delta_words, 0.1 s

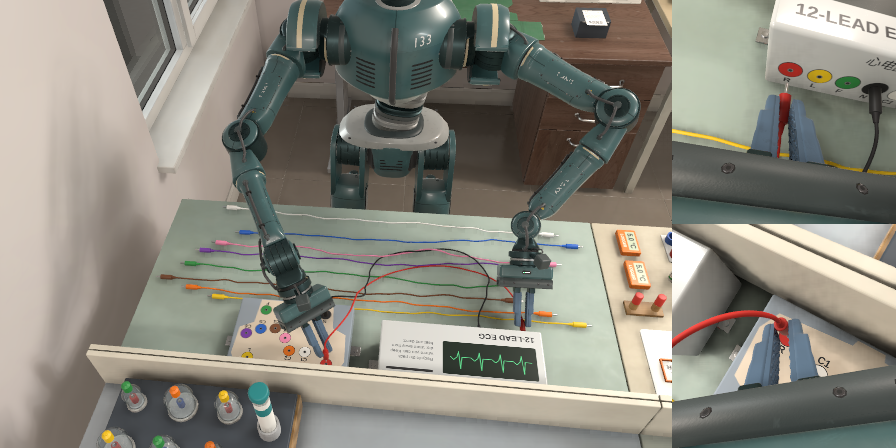R -69 1054 615, 35 77 -53, -83 0 -56, 11. L 364 1101 701, -7 64 -77, -99 2 11, 11. Base. Camera 1145, -3 74 67, 100 4 0

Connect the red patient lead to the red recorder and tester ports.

R left 1 down 5 away 2 tipaway 0 close 10 L left 1 near 5 tipaway 0 close 10
